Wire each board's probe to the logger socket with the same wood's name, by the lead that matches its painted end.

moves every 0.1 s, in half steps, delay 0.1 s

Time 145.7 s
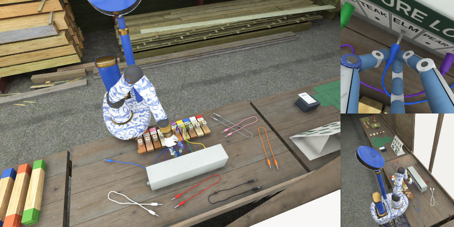C550 R502758380532585458406521471006t500478646i508501648m498502646e450632423

R505500483t500522488i467484472m526485477
R504500478t500523488
R504498478498502499500t500524488i466483470m528484475
R504500478t500527485i463482465m530482470
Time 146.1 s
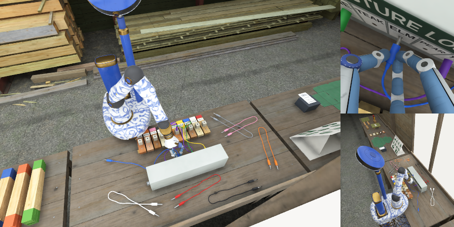C550 R502758377532585458406521471005t500478646i507501648m498502645e450632422

R504498478t500529483i460480460m533481466
R505498476t500531481i460480457m534480463
R506500475
hold
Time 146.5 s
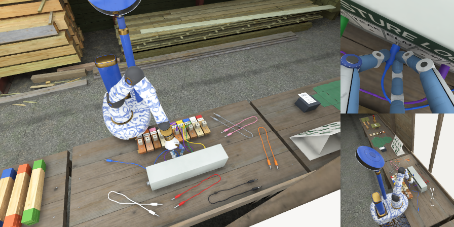C550 R503758375532585458406520471004t500479645i506501648m498501645e451633421

Rt500530482
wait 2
R502500486
hold
R499500496i460480458
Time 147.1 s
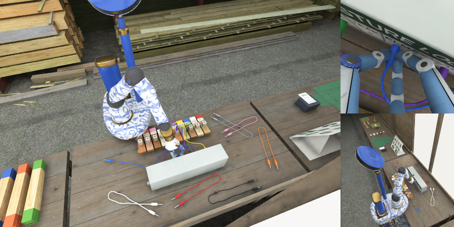C550 R504758374532585458406521471004t500479645i506501648m498501645e451634421

R498500501
R499500502
R498498501
hold
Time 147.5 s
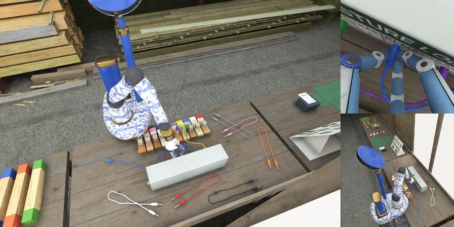C550 R504758374532585457406521472004t500479645i507501648m498501645e451633421

Rt500528484i462481462m531482468
Rt500512494i474488478m519489484
Rt500483499i504505499m492504502
Rt500485498
Rt500486497i502505499m493505502
Rt500488500i501503500m496503501
